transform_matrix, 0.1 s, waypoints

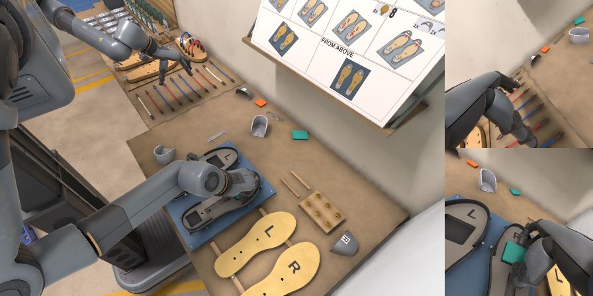R 375 -301 885, 1 5 -100, 99 -12 0, 20, tips 16 20 109, 26 70 109, 6 45 64, -13 42 57. L 408 191 984, -1 0 -100, -100 0 1, 96, tips 17 13 122, 29 -106 123, 6 -107 125, -18 -107 121. Base. Camera 199 -577 1529, 27 54 -79, 86 -51 -6
right matrix: 0.120 0.993 0.009 0.375 0.992 -0.120 0.047 -0.301 0.048 0.004 -0.999 0.885; gripper: 0.020; thumb: 0.016 0.020 0.109; index: 0.026 0.070 0.109; middle: 0.006 0.045 0.064; ring: -0.013 0.042 0.057
left matrix: 0.000 -1.000 -0.006 0.408 -1.000 0.000 -0.002 0.191 0.002 0.006 -1.000 0.984; gripper: 0.096; thumb: 0.017 0.013 0.122; index: 0.029 -0.106 0.123; middle: 0.006 -0.107 0.125; ring: -0.018 -0.107 0.121
base: 0.000 0.000 0.000

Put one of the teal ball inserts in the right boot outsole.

right matrix: 0.122 0.993 0.001 0.374 0.992 -0.122 0.039 -0.302 0.039 -0.004 -0.999 0.883; gripper: 0.005; thumb: 0.018 0.028 0.106; index: 0.025 0.063 0.107
left matrix: 0.000 -1.000 0.000 0.408 -1.000 0.000 0.000 0.190 0.000 0.000 -1.000 0.984
